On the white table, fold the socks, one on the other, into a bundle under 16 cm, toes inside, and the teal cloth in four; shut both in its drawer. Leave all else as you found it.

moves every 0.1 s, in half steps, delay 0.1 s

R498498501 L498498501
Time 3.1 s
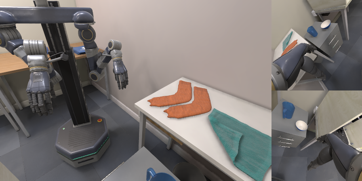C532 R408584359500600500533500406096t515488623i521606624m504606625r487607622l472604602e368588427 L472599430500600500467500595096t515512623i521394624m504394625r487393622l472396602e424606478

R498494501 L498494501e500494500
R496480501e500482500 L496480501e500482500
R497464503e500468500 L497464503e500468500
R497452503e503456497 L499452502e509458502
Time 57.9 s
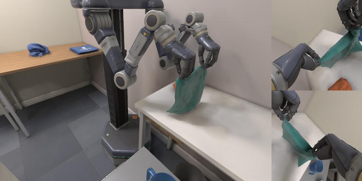C532 R548550369511599492584487447000t516538625i523552626m504550625r488547622l472549610e489571396 L582551399506599488455514588003t513464625i520447626m505446626r487453622l472451609e555572459

R497482500 L494480508
hold
hold
hold
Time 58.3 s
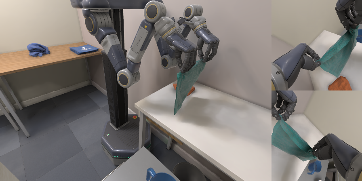C532 R548547369511599493584487447000t516538625i523552626m504550625r488547622l472549610e490569394 L581548400506599488455513588003t514464625i520447626m505446626r487453622l472451609e556571457

hold
hold
hold
hold
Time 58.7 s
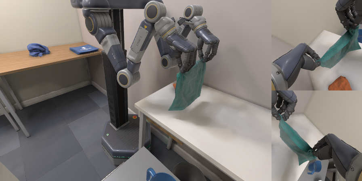C532 R548547369511599493584487447000t516538625i523552626m504550625r488547622l472549610e490569395 L582548400506599488455513588003t514464625i520447626m505446626r487453622l472451609e556571457

hold
hold
hold
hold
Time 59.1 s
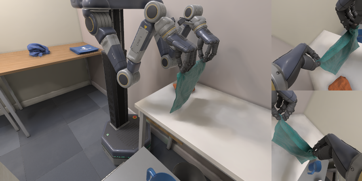C532 R548547369511599493584487447000t516538625i523552626m504550625r488547622l472549610e490570395 L582548400506599488455513588003t514464625i520447626m505446626r487453622l472451609e556571457

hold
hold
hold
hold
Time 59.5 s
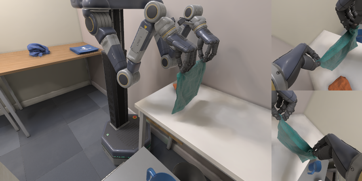C532 R548547369511599493584487447000t516538625i523552626m504550625r488547622l472549610e490570395 L582548400506599488455513588003t514464625i520447626m505446626r487453622l472451609e556571457

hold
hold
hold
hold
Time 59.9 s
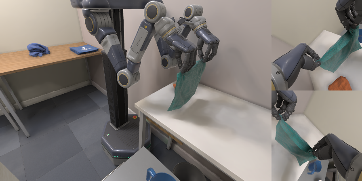C532 R548547369511599493584487447000t516538625i523552626m504550625r488547622l472549610e490570395 L582548400506599488455513588003t514464625i520447626m505446626r487453622l472451609e556571457

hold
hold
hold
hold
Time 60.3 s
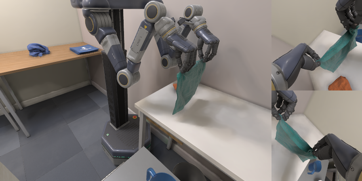C532 R548547369511599493584487447000t516538625i523552626m504550625r488547622l472549610e490570395 L582548400506599488455513588003t514464625i520447626m505446626r487453622l472451609e556571457

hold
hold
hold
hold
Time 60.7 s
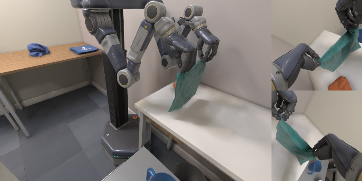C532 R548547369511599493584487447000t516538625i523552626m504550625r488547622l472549610e490570395 L582548400506599488455513588003t514464625i520447626m505446626r487453622l472451609e556571457

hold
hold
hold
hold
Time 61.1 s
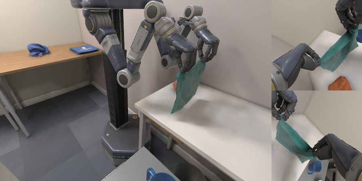C532 R548547369511599493584487447000t516538625i523552626m504550625r488547622l472549610e490570395 L582548400506599488455513588003t514464625i520447626m505446626r487453622l472451609e556571457

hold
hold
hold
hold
